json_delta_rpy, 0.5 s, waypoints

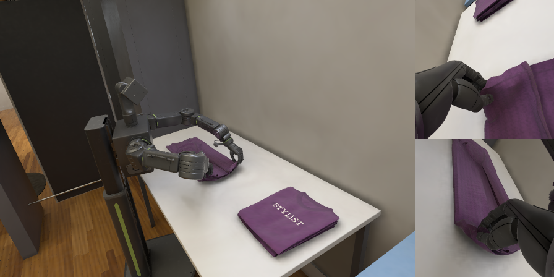R 368 -80 47, 4 8 -100, 37 92 9, 0, tips 13 37 103, 18 50 105, 4 49 104, -11 45 102, -23 46 92. L 570 -18 49, -3 4 -100, -68 73 5, 2, tips 14 -35 103, 18 -50 106, 3 -49 105, -11 -44 102, -23 -46 92. Base. Camera 192 -1273 804, 17 90 -41, 96 -23 -12

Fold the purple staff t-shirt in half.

{"right": {"position": {"x": -14.5, "y": 49.4, "z": 73.9}, "rotation": {"roll": 0.6, "pitch": 0.0, "yaw": -1.4}, "thumb": {"thumb_x": 1.6, "thumb_y": 13.6, "thumb_z": -6.0}, "index": {"index_x": -0.7, "index_y": -10.7, "index_z": -4.1}, "middle": {"middle_x": 0.1, "middle_y": -3.9, "middle_z": -1.7}, "ring": {"ring_x": 0.0, "ring_y": 0.2, "ring_z": 0.0}, "little": {"little_x": 0.1, "little_y": 0.3, "little_z": 0.0}}, "left": {"position": {"x": -13.4, "y": 47.6, "z": 74.0}, "rotation": {"roll": -0.8, "pitch": -0.4, "yaw": -4.5}, "grip": 0.00, "thumb": {"thumb_x": 1.5, "thumb_y": -15.0, "thumb_z": -6.5}, "index": {"index_x": -1.3, "index_y": 12.4, "index_z": -4.7}, "middle": {"middle_x": 0.5, "middle_y": 5.4, "middle_z": -2.6}, "ring": {"ring_x": 0.0, "ring_y": -0.8, "ring_z": -0.4}, "little": {"little_x": 0.1, "little_y": -0.4, "little_z": 0.0}}, "base": {"forward": 0.1, "left": 0.1, "turn_left": 0.0}}
